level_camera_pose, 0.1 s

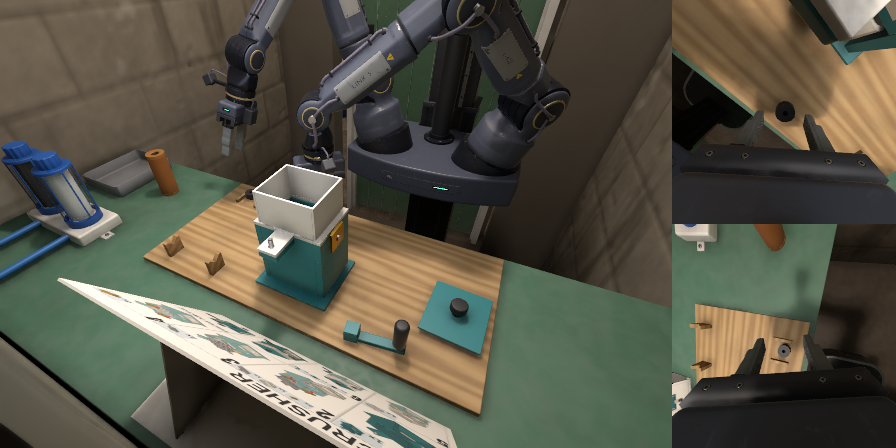R -277 368 772, -31 94 -13, 23 21 95, 54. L -46 454 639, 0 100 0, -98 0 -20, 57. Camera 513, -1 63 77, 100 2 0
R431592443469594487523521595054 L488613410500600500402500480057

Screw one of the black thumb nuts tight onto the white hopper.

L488615410500600500402500481057
